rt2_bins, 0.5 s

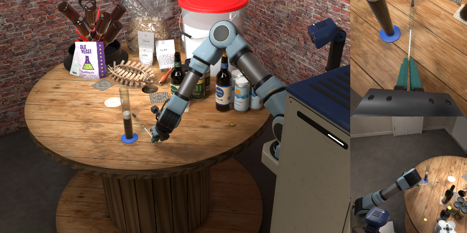R 439 -637 34, 2 -60 -80, -100 1 -3, 5. Camera 1017 716 1136, -37 -74 -56, -88 47 -4

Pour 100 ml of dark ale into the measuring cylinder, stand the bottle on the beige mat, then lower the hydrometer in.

0 134 123 154 134 84 84 255
